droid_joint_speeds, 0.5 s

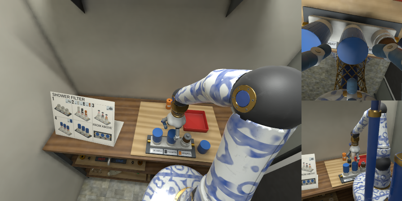R joints 14 14 27 129 -10 39 132, 393 65 196, 0 0 -100, -37 -93 0, 68, tips 0 -42 147, 36 21 147, -36 21 146. Torso joints 556. Base. Head 5 47. Camera 19 157 820, 68 5 -73, 8 -100 0

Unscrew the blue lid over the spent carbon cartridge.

[-0.06, 0.12, -0.06, 0.03, -0.10, -0.14, 0.08, 0.53, 0.000, 0.003, 0.000, -0.002, -0.002, 0.000, 0.003, -0.002, 0.000, 0.000, 0.000, 0.000, 0.000, 0.00, 0.00]
